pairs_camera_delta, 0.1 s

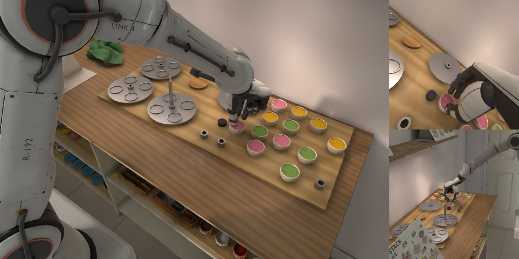R 142 -40 883, 0 71 71, 55 -59 59, 24, tips 21 44 176, 33 89 178, 9 89 177, -14 57 94, -30 56 84. Base. Camera 1514, 1 -71 -70

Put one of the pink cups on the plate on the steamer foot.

position x=+0 y=+1 z=+1 grip=+5 thumb thumb_x=+0 thumb_y=-5 thumb_z=+0 index index_x=+0 index_y=+4 index_z=+0 middle middle_x=+0 middle_y=+5 middle_z=+0 ring ring_x=+0 ring_y=+0 ring_z=+0 little little_x=+0 little_y=+0 little_z=+0 | base forward=+0 left=+0 turn_left=+0.0
